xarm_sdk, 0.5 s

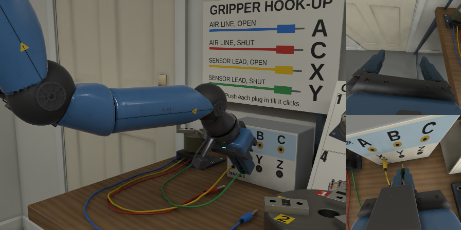R 661 -359 918, 65 -5 -76, -7 -100 0, 10. L 517 211 987, 73 -8 -68, -18 -98 -8, 94. Base. Camera -97 -754 1209, 76 62 -20, 63 -78 -1
right.set_servo_cartesian([661.2, -359.3, 917.8, 179.8, -40.9, -4.0])
right.set_gripper_position(92)
left.set_servo_cartesian([517.4, 211.3, 987.0, -173.3, -47.0, -15.6])
left.set_gripper_position(850)
base.move(0.0, 0.0, 0.0)

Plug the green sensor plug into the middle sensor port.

right.set_servo_cartesian([680.0, -361.0, 907.8, 179.7, -40.9, -4.0])
right.set_gripper_position(2)
left.set_servo_cartesian([517.4, 211.5, 986.9, -173.3, -47.0, -15.6])
base.move(-0.1, 0.0, 0.0)
